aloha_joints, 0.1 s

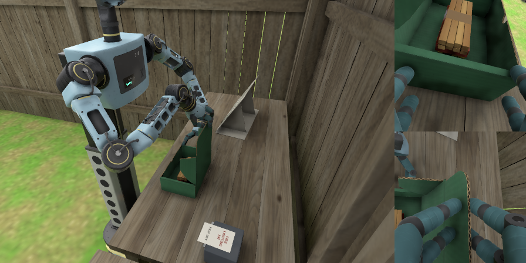R joints 40 26 -60 123 36 -77 68, 425 48 297, 40 50 -77, 89 0 46, 4, tips 19 -6 131, 19 14 132, -19 8 131, -19 -13 132. L joints 24 56 -74 86 134 -43 -10, 324 144 58, -4 -84 -55, -97 -10 23, 103, tips 21 61 130, 19 -58 131, -19 -58 131, -19 58 131. Torso joints 840. Base. Camera 653 -755 808, -27 79 -56, 95 32 -1
[0.415, 0.978, -1.290, 1.502, 2.339, -0.748, -0.172, 0.92, 0.021, 0.061, 0.130, 0.019, -0.058, 0.131, -0.019, -0.058, 0.131, -0.019, 0.058, 0.131, 0.701, 0.455, -1.043, 2.146, 0.630, -1.352, 1.180, 0.04, 0.019, -0.006, 0.131, 0.019, 0.014, 0.132, -0.019, 0.008, 0.131, -0.019, -0.013, 0.132, 0.840, 0.000, 0.000, 0.000]

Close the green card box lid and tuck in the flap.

[0.408, 0.979, -1.293, 1.511, 2.325, -0.720, -0.183, 0.78, 0.017, 0.054, 0.132, 0.019, -0.059, 0.131, -0.019, -0.058, 0.131, -0.019, 0.059, 0.131, 0.648, 0.494, -1.114, 2.228, 0.416, -1.295, 1.208, 0.00, 0.019, -0.004, 0.130, 0.019, 0.005, 0.129, -0.019, 0.004, 0.129, -0.019, -0.005, 0.130, 0.839, 0.000, 0.000, 0.000]
